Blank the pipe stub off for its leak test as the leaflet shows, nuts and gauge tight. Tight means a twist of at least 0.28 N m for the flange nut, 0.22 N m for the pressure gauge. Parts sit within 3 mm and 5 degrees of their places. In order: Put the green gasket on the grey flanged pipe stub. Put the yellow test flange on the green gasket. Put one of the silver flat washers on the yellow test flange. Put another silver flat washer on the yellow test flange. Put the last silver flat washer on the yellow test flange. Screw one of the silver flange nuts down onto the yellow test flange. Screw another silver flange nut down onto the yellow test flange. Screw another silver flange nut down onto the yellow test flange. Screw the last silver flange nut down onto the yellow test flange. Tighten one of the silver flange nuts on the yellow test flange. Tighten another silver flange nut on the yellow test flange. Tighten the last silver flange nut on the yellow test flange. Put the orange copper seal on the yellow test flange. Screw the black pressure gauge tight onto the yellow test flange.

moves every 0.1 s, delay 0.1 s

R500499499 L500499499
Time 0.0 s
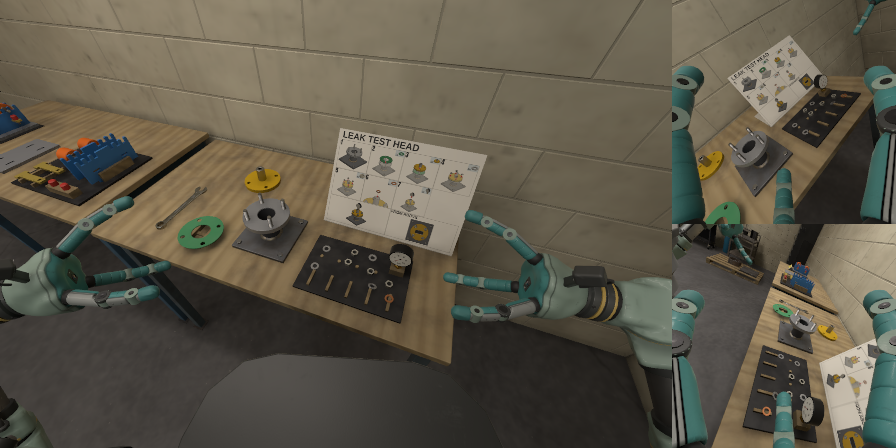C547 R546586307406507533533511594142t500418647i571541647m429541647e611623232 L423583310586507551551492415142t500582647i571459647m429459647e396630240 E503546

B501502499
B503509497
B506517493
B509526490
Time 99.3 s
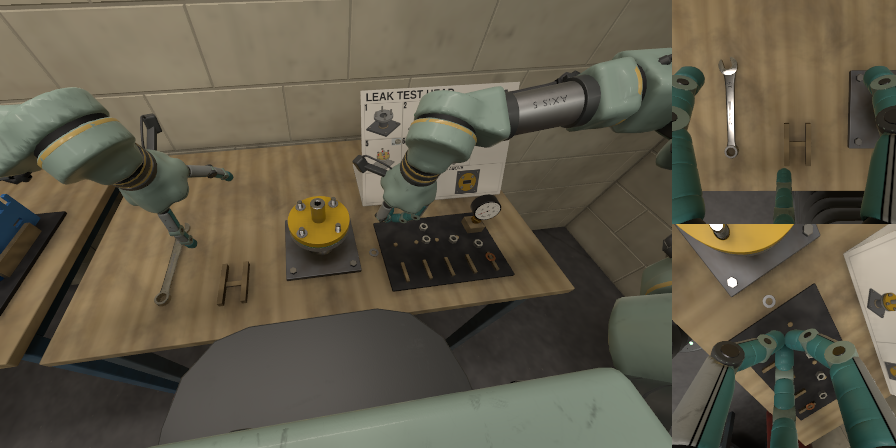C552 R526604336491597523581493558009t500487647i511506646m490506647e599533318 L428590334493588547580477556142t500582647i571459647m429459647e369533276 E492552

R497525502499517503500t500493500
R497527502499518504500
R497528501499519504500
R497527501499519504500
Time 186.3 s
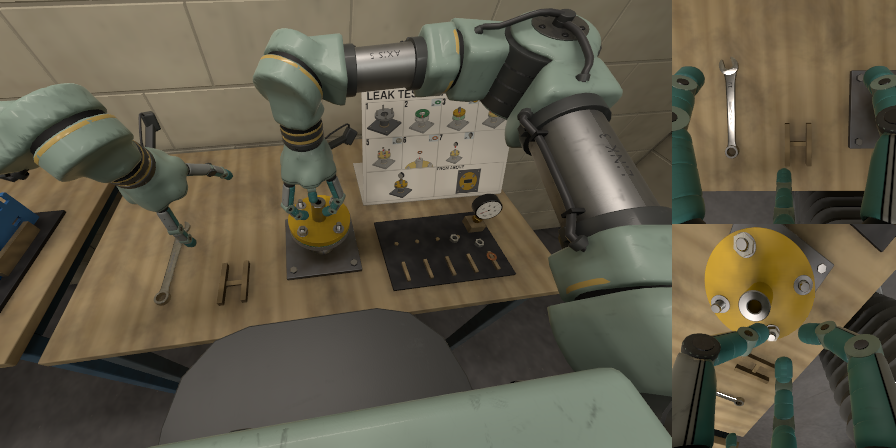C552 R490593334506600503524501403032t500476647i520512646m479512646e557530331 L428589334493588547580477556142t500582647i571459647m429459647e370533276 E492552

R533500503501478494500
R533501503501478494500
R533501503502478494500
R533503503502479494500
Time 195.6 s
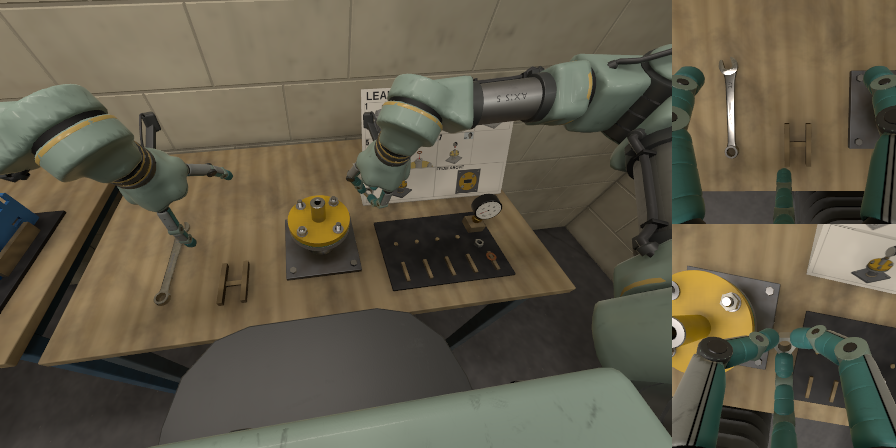C552 R511597350488594533596520478014t500486646i513508646m487508646e586535325 L428590334493588547580477556142t500582647i571459647m429459647e369533276 E492552

R460489502487516503500
R461493502486516501500
R461495502486516499500
R461497502486516497500
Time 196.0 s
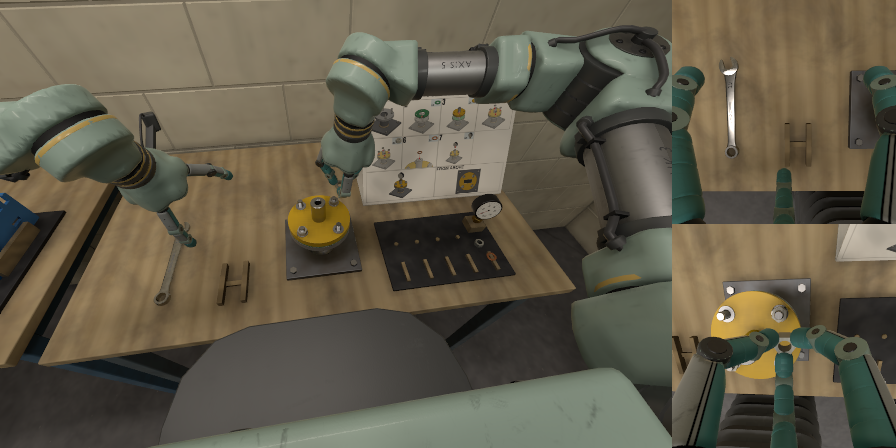C552 R496593350490598519588517456014t500486646i513508646m487508646e569534330 L428590334493588547580477556142t500582647i571459647m429459647e370533276 E492552

R461498502487516497500
R462500502489516496500
R464504502491515496500
R475512501495511497500
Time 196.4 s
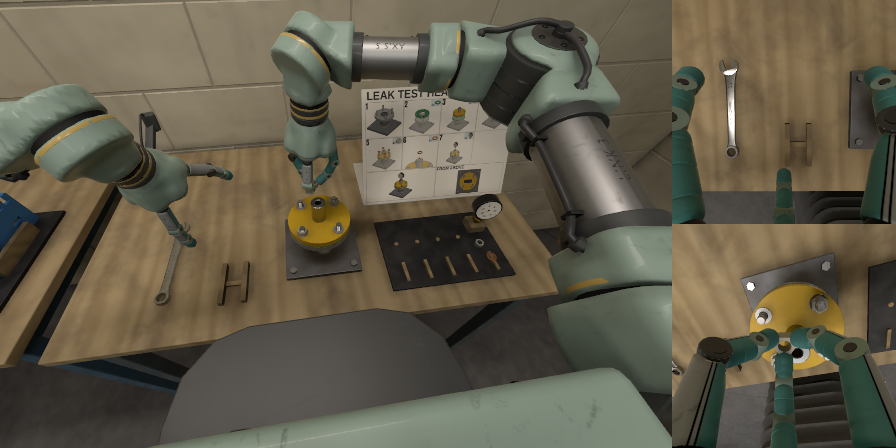C552 R482593351498600504578504437014t500486646i513508646m487508646e549534332 L428590334493588547580477556142t500582647i571459647m429459647e370533275 E492552

R488519500498506499500
R498516499
hold
hold
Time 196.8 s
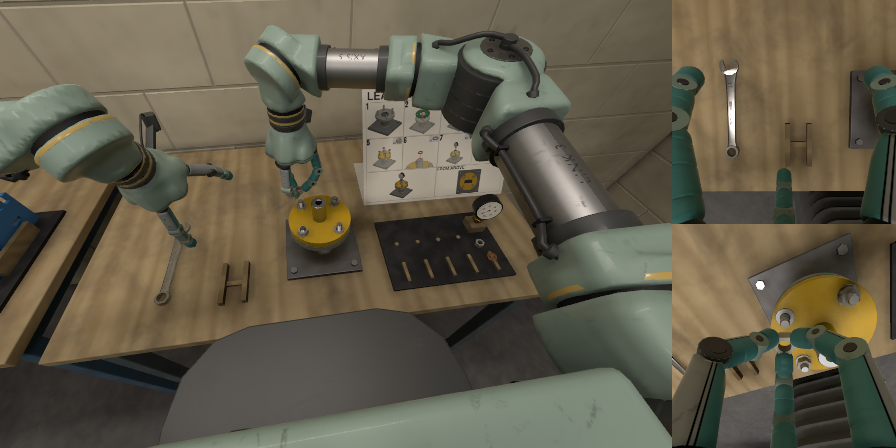C552 R477599351500600500573500431014t500486646i513508646m487508646e545538332 L428590334493588547580477556142t500582647i571459647m429459647e370533276 E492552

R501498499500500500500
hold
hold
hold
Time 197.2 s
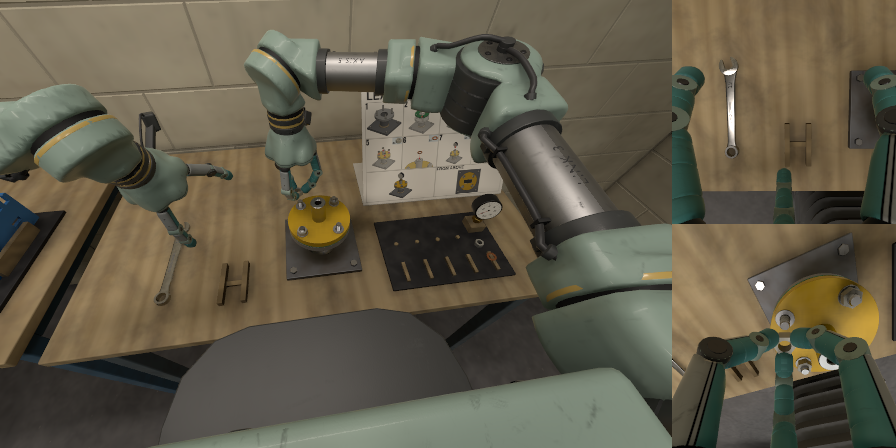C552 R477599351500600500573500431014t500486646i513508646m487508646e545538332 L428590334493588547580477556142t500582647i571459647m429459647e370533276 E492552

R502501499
R502504500
R502506500
R501506500
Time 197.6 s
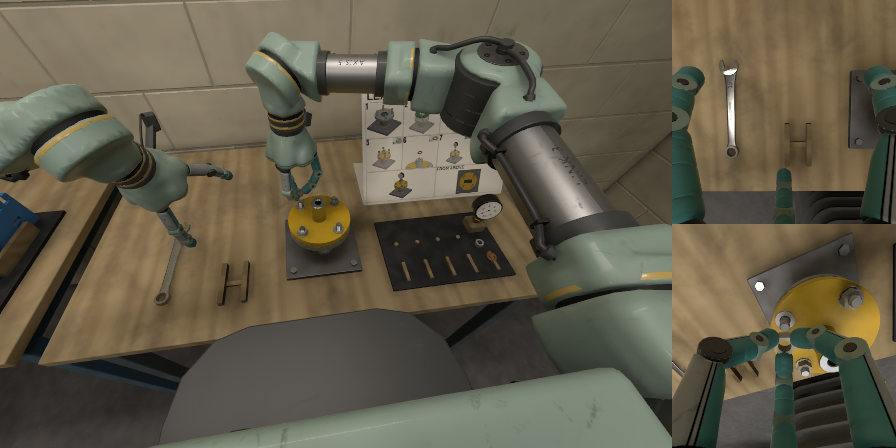C552 R477601351500600500573500431014t500486646i513508646m487508646e545539333 L428590334493588547580477556142t500582647i571459647m429459647e370533276 E492552

R501505500
R501505500
R502505500
R502506499
